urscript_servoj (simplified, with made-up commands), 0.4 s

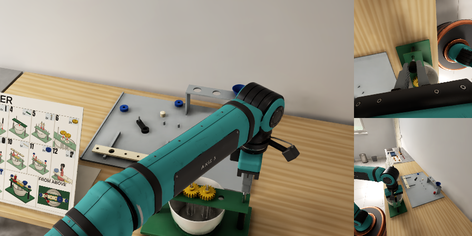R joints 24 -11 102 0 89 -120, 504 -199 1038, 0 1 -100, -99 -10 0, 17. Base. Camera -219 -282 1801, 74 26 -62, 33 -94 0
servoj([0.4241, -0.1836, 1.7819, 0.0059, 1.5471, -2.0960])
rq_move(215)
set_base([0.000, 0.000, 0.0000])

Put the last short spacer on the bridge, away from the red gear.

servoj([0.4255, -0.1871, 1.8030, 0.0109, 1.5252, -2.0977])
rq_move(224)
set_base([0.000, 0.000, 0.0001])
